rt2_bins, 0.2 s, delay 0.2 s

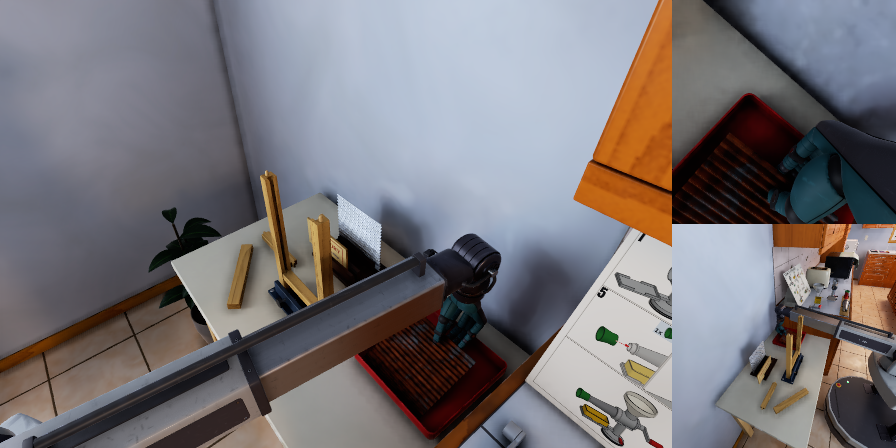R 748 -269 45, -59 14 -80, 77 -21 -60, 8, tips 14 34 123, 21 58 122, 4 56 122, -12 59 119, -28 58 108. Base. Camera 229 -440 798, 57 50 -64, 64 -77 -4

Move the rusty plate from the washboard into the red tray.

0 128 128 123 128 127 126 226 128 126 128 128 129 128 128 129 128 128 129 128 128 129 128 128 128 128
